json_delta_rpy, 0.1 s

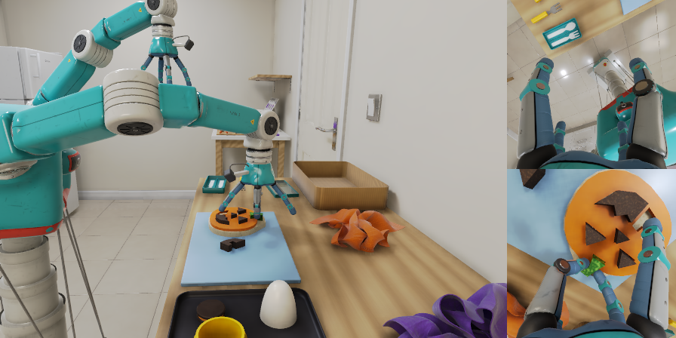R 563 -399 41, 0 1 -100, 47 88 1, 14, tips 0 -14 124, 87 0 116, 0 13 124, -87 0 116. L 416 -51 344, 0 0 -100, 0 -100 0, 126, tips 0 73 123, 73 0 123, 0 -73 123, -73 0 123. Base. Camera 229 -1073 332, 42 88 -24, 90 -43 2

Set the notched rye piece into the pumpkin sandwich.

{"right": {"grip": 0.15, "thumb": {"thumb_x": 0.0, "thumb_y": 1.1, "thumb_z": -0.5}, "index": {"index_x": 3.0, "index_y": 0.0, "index_z": -2.0}, "middle": {"middle_x": 0.0, "middle_y": -0.9, "middle_z": -0.5}, "ring": {"ring_x": -3.0, "ring_y": 0.0, "ring_z": -2.0}}}
